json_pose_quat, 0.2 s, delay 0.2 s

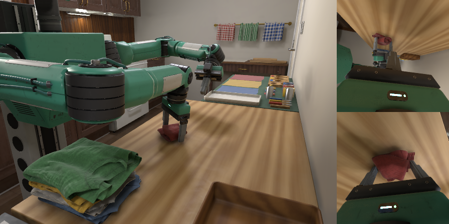R 452 128 21, -13 8 -99, -83 54 15, 96. L 501 318 134, 0 -77 -64, 100 1 0, 0. Base. Camera 773 -576 352, -41 85 -32, 90 43 -1
{"right": {"position": [0.452, 0.128, 0.021], "rotation": [0.038, 0.475, -0.876, -0.067], "gripper": 0.096}, "left": {"position": [0.501, 0.318, 0.134], "rotation": [0.301, 0.637, 0.643, -0.301], "gripper": 0.000}, "base": [0.000, 0.000, 0.000]}

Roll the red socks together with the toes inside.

{"right": {"position": [0.454, 0.126, 0.021], "rotation": [0.046, 0.475, -0.875, -0.084], "gripper": 0.068}}
